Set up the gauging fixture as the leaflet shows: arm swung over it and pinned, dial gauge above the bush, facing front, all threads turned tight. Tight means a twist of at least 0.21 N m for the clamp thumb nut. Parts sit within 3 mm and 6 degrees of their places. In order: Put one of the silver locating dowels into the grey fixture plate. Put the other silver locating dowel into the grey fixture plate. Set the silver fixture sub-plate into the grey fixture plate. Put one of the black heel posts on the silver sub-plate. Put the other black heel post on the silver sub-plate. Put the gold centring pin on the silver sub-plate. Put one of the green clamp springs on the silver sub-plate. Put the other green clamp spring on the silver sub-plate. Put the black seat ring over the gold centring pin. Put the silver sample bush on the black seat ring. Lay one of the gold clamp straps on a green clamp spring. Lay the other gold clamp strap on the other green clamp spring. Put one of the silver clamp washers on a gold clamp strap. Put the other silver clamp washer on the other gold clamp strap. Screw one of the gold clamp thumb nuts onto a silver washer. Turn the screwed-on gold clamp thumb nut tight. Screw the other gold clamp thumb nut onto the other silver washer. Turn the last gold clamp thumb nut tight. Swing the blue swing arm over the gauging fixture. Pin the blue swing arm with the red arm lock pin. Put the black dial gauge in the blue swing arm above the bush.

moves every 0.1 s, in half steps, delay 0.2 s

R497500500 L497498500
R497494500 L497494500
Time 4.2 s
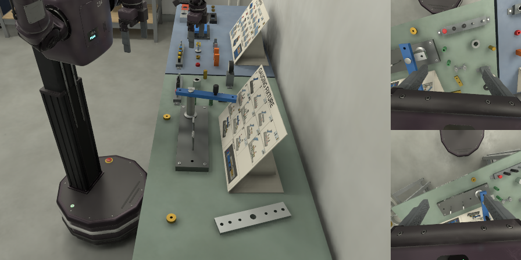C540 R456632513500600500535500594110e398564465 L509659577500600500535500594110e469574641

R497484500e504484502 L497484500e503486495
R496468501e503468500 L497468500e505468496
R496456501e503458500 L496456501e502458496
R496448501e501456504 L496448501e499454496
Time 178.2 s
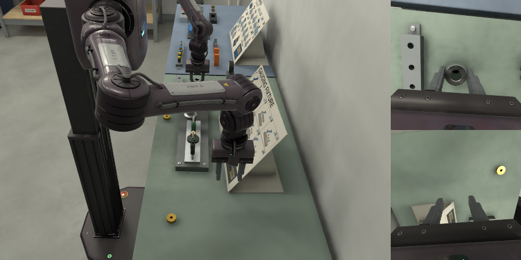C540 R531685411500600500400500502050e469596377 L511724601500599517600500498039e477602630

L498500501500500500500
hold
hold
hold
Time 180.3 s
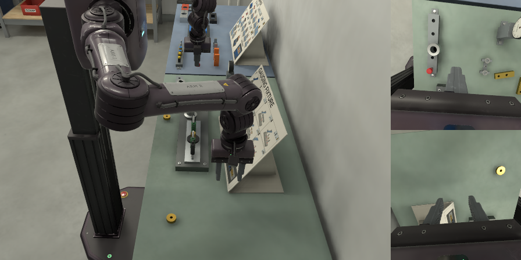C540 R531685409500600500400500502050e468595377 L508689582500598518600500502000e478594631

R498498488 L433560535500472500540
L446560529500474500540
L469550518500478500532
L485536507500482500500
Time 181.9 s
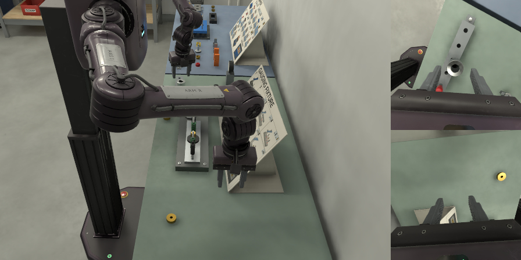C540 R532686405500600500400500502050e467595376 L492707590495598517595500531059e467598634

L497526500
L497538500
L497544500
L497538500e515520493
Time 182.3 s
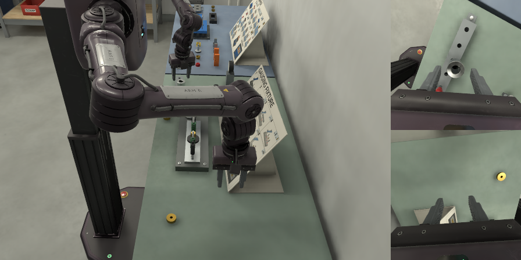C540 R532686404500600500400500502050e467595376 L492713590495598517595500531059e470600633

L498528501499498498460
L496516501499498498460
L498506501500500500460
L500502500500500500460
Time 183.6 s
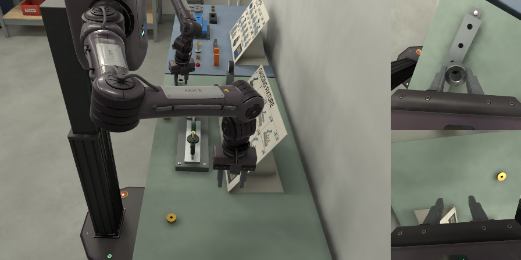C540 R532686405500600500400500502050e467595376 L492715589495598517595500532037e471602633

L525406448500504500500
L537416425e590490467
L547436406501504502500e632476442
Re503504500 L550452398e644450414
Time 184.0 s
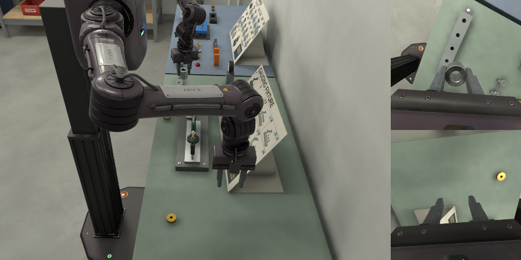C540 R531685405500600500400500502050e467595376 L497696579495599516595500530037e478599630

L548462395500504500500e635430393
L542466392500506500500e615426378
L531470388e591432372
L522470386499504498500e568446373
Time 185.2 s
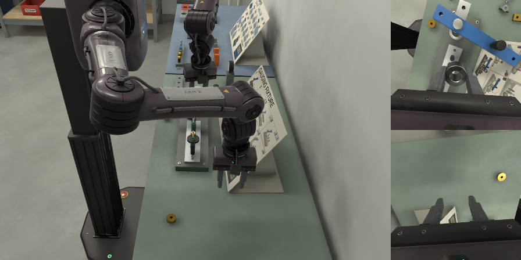C540 R532686404500600500400500502050e467596376 L509680504496598518598500522037e522574554

L488584455497504500500e497570440
L495580481
L497562497499502498500
L498540504
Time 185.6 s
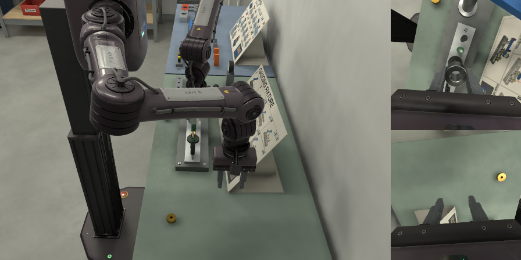C540 R532686404500600500400500502050e467596376 L506697491496598518598500519037e521587540

L498516504
hold
L498498501
hold
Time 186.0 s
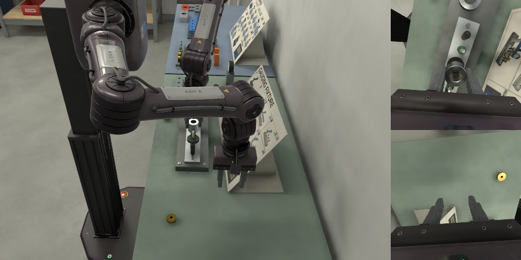C540 R532686404500600500400500502050e467596376 L506703492497598517598500519037e521591538

hold
L498500504
L497504503
L498508501
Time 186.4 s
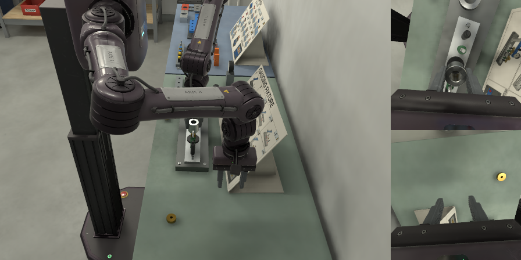C540 R532686404500600500400500502050e467596376 L506703492497598517598500519037e521591538

L498508501
L498508501
L497508503
L497508503
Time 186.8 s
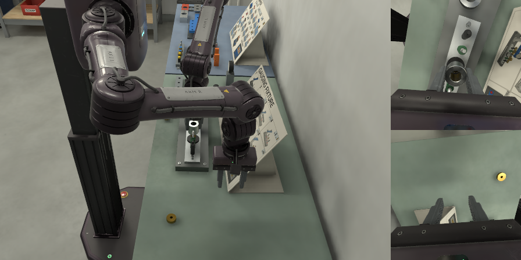C540 R532686404500600500400500502050e467596376 L506706491497598517598500519037e521593537

L497508503e500516503
hold
hold
hold
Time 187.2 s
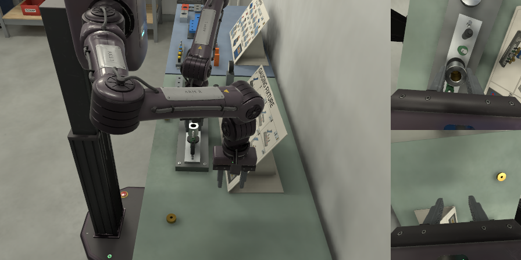C540 R532686404500600500400500502050e467596376 L506708492497598517598500519037e521596538

L498498501
L498500501
L498508501
L498518501e498524501
L498520501e498534501
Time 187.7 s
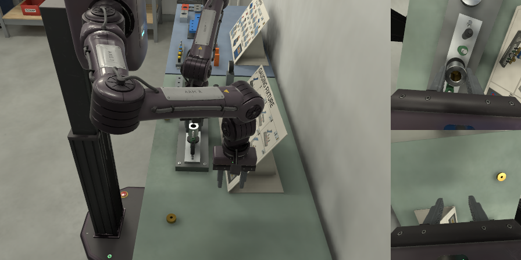C540 R532686404500600500400500502050e467596376 L506708492497598518598500519037e521596537

L497520503500502500513e498530504
hold
L497502503
L498498501
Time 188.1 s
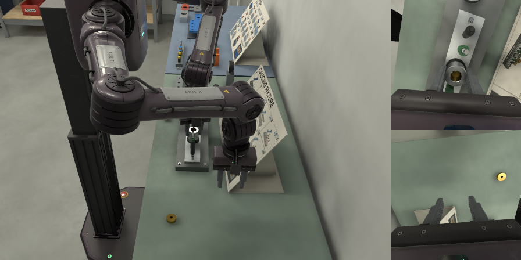C540 R532686404500600500400500502050e467596376 L506713492497598518598500518037e521602538

hold
hold
L498496504
L498480504
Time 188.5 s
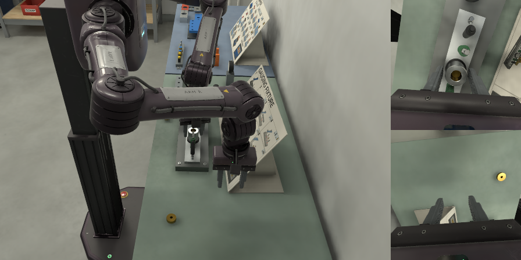C540 R532686404500600500400500502050e467596376 L506713491497598518598500518050e521602538

L500460503498500501490
L498432504498502501500
Re506500501 L502406509498506501500e508436519
L511394519498514501500e505404527
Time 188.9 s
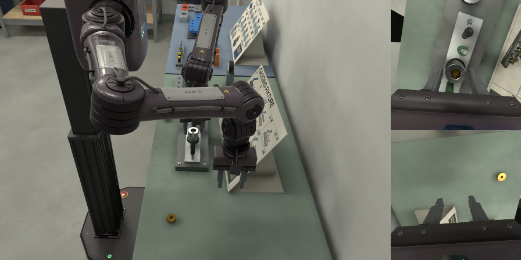C540 R532686404500600500400500502050e467596376 L507707492497598517598500518050e522597541

Re506496501 L520392533498522504500e496386532
L532404551497530505500e491392555
L546420568495536507500e489414577
L558446585495540507500
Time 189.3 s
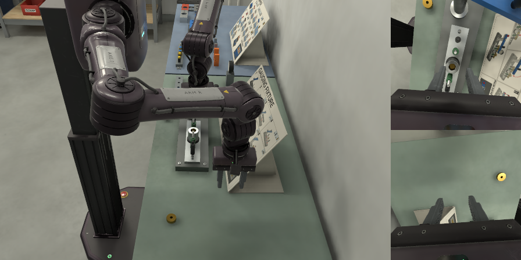C540 R532686404500600500400500502050e467595376 L510684496497599516600502505040e522574550

L564468592494540505500e490472600
L567490595495542504500
L568504597495542504500
L568512597495542504500
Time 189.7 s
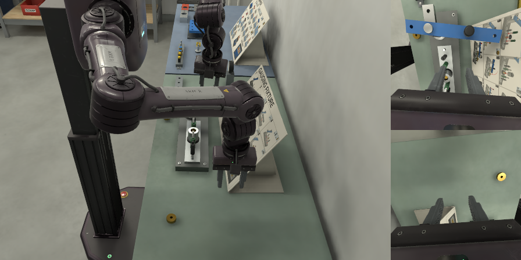C540 R532686404500600500400500502050e467595376 L523674515498599512597505475040e519566572

L567514595494542502500e481508574
L567518595494542502500e483528577
L565524597496542501500e486548574
L564536592496542501500e487556566
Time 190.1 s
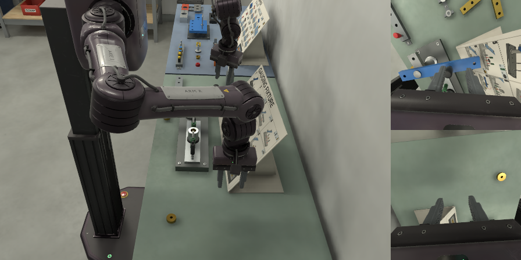C540 R532686404500600500400500503050e467595376 L539677536498600508583506445040e514568590

L560550588496544501500e490564550
L554566577494544499500e494560534
L547580565494542499500e501568517
L535594551496542498500e508564501
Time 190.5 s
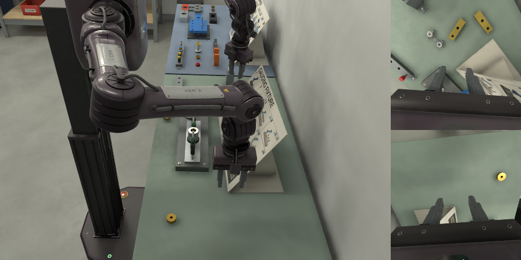C540 R532686404500600500400500502050e467595376 L552686556498600505561505421040e511581602

L525602536496540498500e512570493
L515596521496536498500e511568485
L506582510496530498500e512552480
L501558502496520498500e510532478
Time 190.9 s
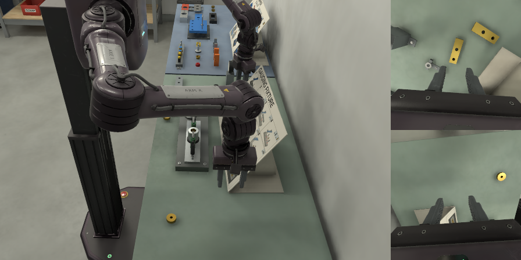C540 R532686404500600500400500502050e467596376 L560707567499600502535502406040e513595602

L499538498499512498500e504530486
L499518498
L497504500
L498498501499500498500
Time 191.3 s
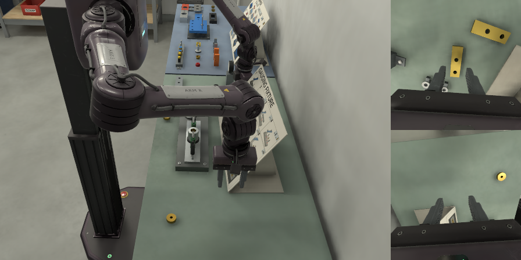C540 R532686404500600500400500502050e467595376 L561719567499600500522501402040e514601599

hold
L497502503
L496514501
L496528501
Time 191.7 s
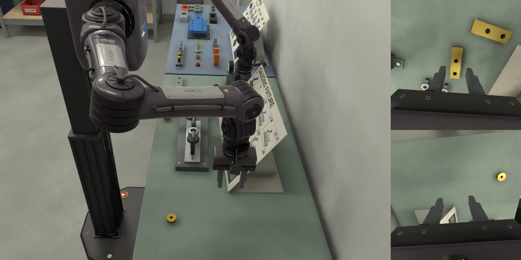C540 R532686404500600500400500502050e467595376 L561720567500600500522500402040e513601600

L497534500
L498530501500500500460
L498518501
L498508501
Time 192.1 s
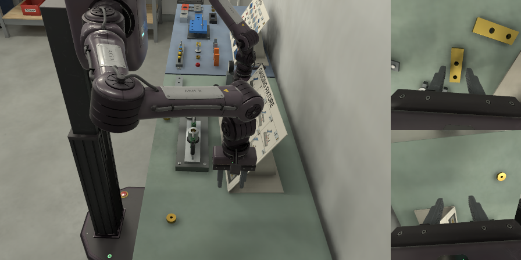C540 R532686404500600500400500502050e467595376 L560726567500600500522500402040e514606597

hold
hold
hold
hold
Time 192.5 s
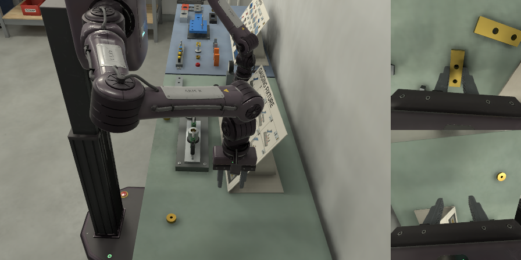C540 R532686404500600500400500502050e467595376 L561728567500600500522500402024e514607596

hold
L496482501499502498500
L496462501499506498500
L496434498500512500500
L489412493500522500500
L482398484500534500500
